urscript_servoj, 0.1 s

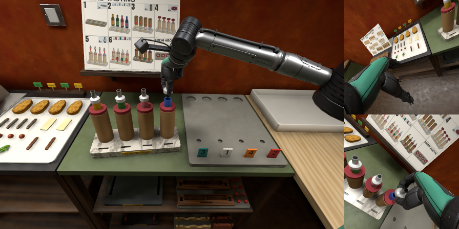R joints 97 51 -84 97 62 -75 58, 599 -214 246, 0 2 -100, 99 -16 0, 23, tips 15 27 124, 24 65 126, 6 66 125, -10 43 56, -22 42 51. L joints 79 99 -66 126 78 -62 32, 431 369 241, 0 0 -100, -100 0 0, 96, tips 15 12 123, 21 -106 124, 4 -106 125, -13 -107 122, -28 -104 102. Torso joints 271. Base. Head -22 33. Camera 125 -32 537, 72 -31 -62, -37 -93 4
servoj([1.7008, 0.8901, -1.4735, 1.6862, 1.0817, -1.3066, 1.0037]) # right
rq_move(195) # right
set_thumb([0.015, 0.027, 0.124]) # right
set_index([0.024, 0.065, 0.126]) # right
set_middle([0.006, 0.066, 0.125]) # right
set_ring([-0.010, 0.043, 0.056]) # right
set_little([-0.022, 0.042, 0.051]) # right
servoj([1.3748, 1.7217, -1.1516, 2.2036, 1.3543, -1.0865, 0.5644]) # left
rq_move(0) # left
set_thumb([0.015, 0.012, 0.123]) # left
set_index([0.021, -0.106, 0.124]) # left
set_middle([0.004, -0.106, 0.125]) # left
set_ring([-0.013, -0.107, 0.122]) # left
set_little([-0.028, -0.104, 0.102]) # left
set_torso([0.271])
set_base([0.000, 0.000, 0.0000])
set_head([-0.3764, 0.5801])

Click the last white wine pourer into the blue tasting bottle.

servoj([1.6835, 0.9032, -1.4746, 1.7004, 1.0638, -1.2818, 1.0181]) # right
rq_move(234) # right
set_thumb([0.018, 0.056, 0.113]) # right
set_index([0.021, 0.049, 0.121]) # right
set_middle([0.005, 0.051, 0.119]) # right
set_little([-0.021, 0.041, 0.052]) # right
set_head([-0.3736, 0.5777])
